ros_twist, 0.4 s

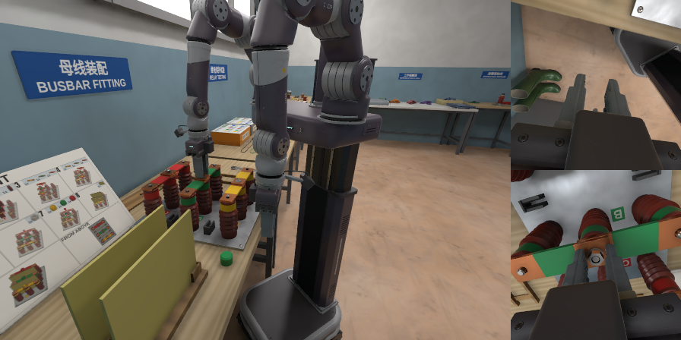R 373 -113 1020, -1 0 -100, 77 64 -1, 25. L 324 227 983, 0 0 -100, -70 -72 0, 27. Base. Camera 618 631 1351, -49 -78 -39, -85 53 1

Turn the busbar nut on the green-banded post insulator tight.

right_twist: {linear: {x: -0.001, y: 0.001, z: 0.000}, angular: {x: 0.00, y: -0.01, z: 0.57}}
right_gripper: {position: 0.009}
left_twist: {linear: {x: 0.000, y: 0.000, z: 0.000}, angular: {x: 0.00, y: 0.00, z: 0.00}}
left_gripper: {position: 0.027}
cmd_vel: {linear: {x: 0.000, y: 0.000}, angular: {z: 0.000}}
